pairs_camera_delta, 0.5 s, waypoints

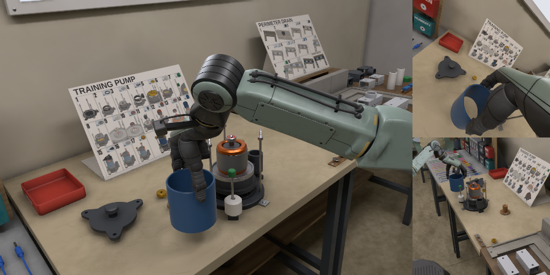R -33 88 704, 6 91 40, -38 -35 86, 98, tips 20 -1 150, 30 117 152, 8 115 150, -13 52 68. Base. Camera 516, -6 -91 -40

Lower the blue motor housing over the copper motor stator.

position x=+42 y=-175 z=-3 rotation rx=-0.9 ry=-15.1 rz=-6.9 grip=-15 thumb thumb_x=+0 thumb_y=+24 thumb_z=+1 index index_x=-1 index_y=-9 index_z=+2 middle middle_x=+0 middle_y=-15 middle_z=-1 ring ring_x=+0 ring_y=+0 ring_z=+0
